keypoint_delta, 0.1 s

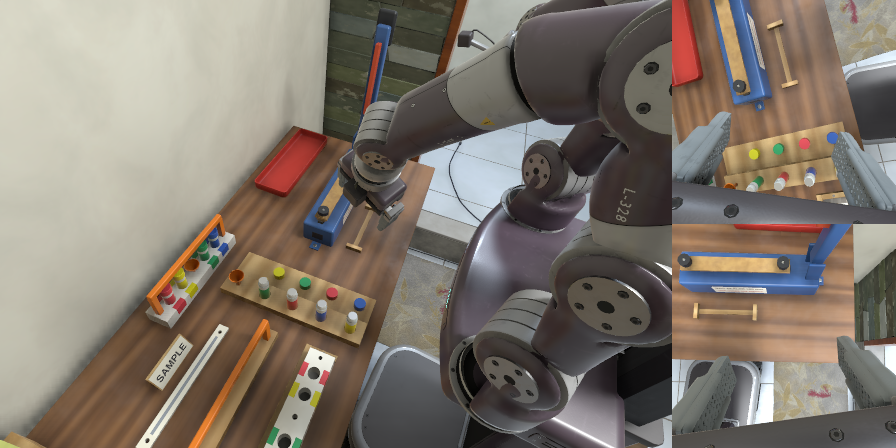R 285 438 735, -43 89 17, 19 -9 98, 94. L 87 460 466, 4 90 42, 66 30 -69, 94. Base. Camera 730, 6 75 66, 100 -8 0

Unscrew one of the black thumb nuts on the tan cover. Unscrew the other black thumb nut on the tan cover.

R495500499509497535492505457 L498500503470490521533511474 B500500500
